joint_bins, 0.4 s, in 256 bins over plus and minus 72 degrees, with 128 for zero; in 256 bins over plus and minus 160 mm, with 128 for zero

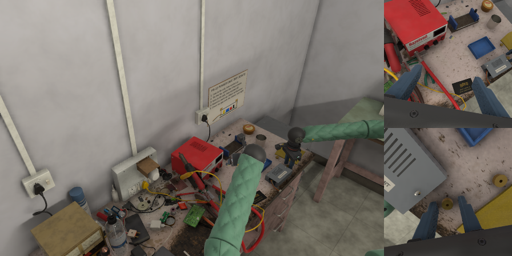R joints 64 41 -80 99 -111 85 -14, 768 -171 19, 0 0 -100, 94 -33 0, 34. L joints 63 66 -61 126 63 -62 -149, 731 257 295, 58 -34 -74, -50 -86 0, 84. Torso joints 685. Base. Camera 133 910 1095, 67 -45 -59, -56 -83 0

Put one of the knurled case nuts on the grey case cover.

128 128 128 128 128 127 128 78 128 128 128 128 128 128 128 195 128 128 128 128
